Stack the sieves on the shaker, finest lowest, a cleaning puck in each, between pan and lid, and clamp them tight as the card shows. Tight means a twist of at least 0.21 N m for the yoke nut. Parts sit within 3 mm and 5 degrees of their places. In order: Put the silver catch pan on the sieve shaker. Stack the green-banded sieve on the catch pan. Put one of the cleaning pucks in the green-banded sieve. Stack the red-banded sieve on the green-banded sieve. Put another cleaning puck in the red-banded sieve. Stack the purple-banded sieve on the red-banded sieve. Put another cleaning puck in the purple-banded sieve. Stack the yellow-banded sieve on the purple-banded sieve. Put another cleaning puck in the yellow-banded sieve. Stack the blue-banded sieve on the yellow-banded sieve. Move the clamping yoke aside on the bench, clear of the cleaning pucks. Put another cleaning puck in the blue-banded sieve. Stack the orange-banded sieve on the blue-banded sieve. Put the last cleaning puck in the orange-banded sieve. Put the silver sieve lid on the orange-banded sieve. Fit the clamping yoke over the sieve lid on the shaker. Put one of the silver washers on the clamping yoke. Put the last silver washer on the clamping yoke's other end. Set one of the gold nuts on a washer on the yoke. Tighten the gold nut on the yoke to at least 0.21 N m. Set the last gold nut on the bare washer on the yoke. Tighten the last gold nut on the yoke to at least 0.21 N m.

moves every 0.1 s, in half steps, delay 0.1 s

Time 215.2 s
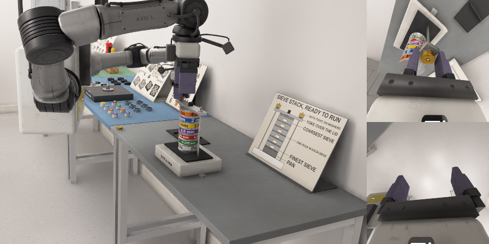C517 R503559521500600500511500401094e428528493 L504612703500600500559500581036e451581763

L500500500500406500500
L500500500500394500500
L500500500500390500500e500494503
L500500500500390500500
L500498500500390500500
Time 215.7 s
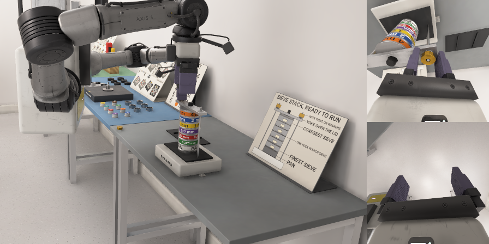C517 R503559521500600500511500401094e428528493 L504612703500600500482500598036e451580764

L500500500500390500500
L500500500500392500500
L500500500500392500500e500496503
L500500500500390500500
L500500500500390500500
